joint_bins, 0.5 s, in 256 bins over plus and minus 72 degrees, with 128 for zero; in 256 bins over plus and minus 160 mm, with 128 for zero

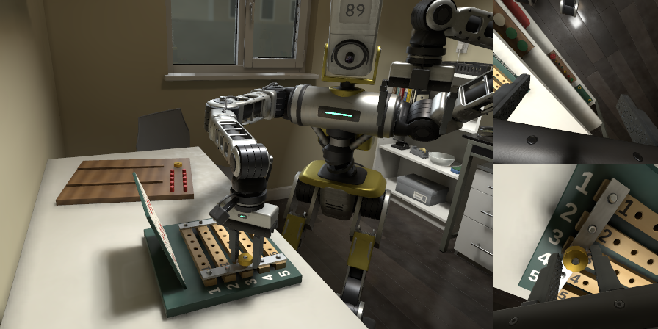R joints 90 8 -94 52 -87 87 42, 566 -56 59, 0 0 -100, 5 -100 0, 37. L joints 148 48 -108 111 -46 101 -119, 317 191 321, 0 0 -100, 0 100 0, 110. Torso joints 287. Base. Camera 1116 202 486, -84 -41 -35, -45 89 4

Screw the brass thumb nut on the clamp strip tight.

128 128 129 128 127 129 28 86 128 128 128 128 128 128 128 255 128 128 128 128
